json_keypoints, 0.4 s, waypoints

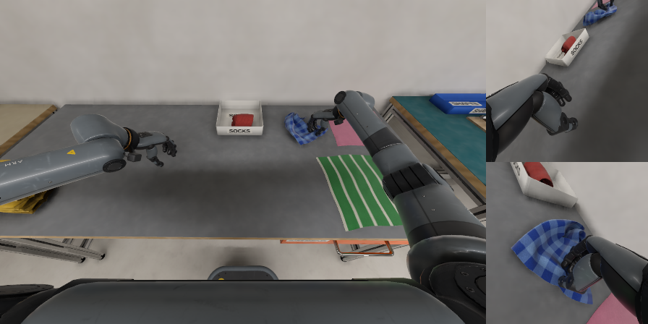R 723 -344 817, 0 0 -100, 80 59 0, 16, tips 16 29 124, 25 63 125, 6 60 125, -14 58 121. L 493 275 894, 1 0 -100, -89 45 -1, 36, tips 17 -21 123, 26 -73 125, 6 -73 125, -15 -73 121. Base. Head 0 52. Camera 124 0 1341, 62 0 -79, 0 -100 0
{"right": {"points": [722.4, -343.9, 936.6, 707.9, -355.2, 816.6, 737.2, -333.6, 816.6], "thumb": [16.2, 28.5, 123.6], "index": [24.9, 62.6, 124.5], "middle": [5.6, 60.2, 124.7], "ring": [-13.6, 58.0, 120.7]}, "left": {"points": [491.8, 274.9, 1014.4, 468.1, 287.8, 894.2, 518.2, 262.5, 894.7], "thumb": [17.0, -20.5, 123.4], "index": [25.9, -73.3, 125.0], "middle": [5.6, -73.1, 124.8], "ring": [-14.9, -73.4, 121.4]}, "base": [0.0, 0.0, 0.000], "head": [-0.002, 0.908]}

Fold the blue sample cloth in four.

{"right": {"points": [725.0, -342.1, 931.5, 716.3, -348.9, 811.5, 734.0, -335.8, 811.5], "thumb": [16.5, 36.3, 123.7], "index": [24.7, 55.1, 124.6], "middle": [5.6, 52.1, 124.8], "ring": [-12.3, 49.0, 121.3]}, "left": {"points": [492.9, 274.1, 1014.0, 469.0, 287.2, 893.8, 519.2, 261.5, 894.3], "thumb": [17.0, -20.6, 123.4], "index": [26.0, -73.2, 125.0], "middle": [5.6, -73.0, 124.8], "ring": [-15.4, -73.6, 121.4]}, "head": [0.000, 0.908]}
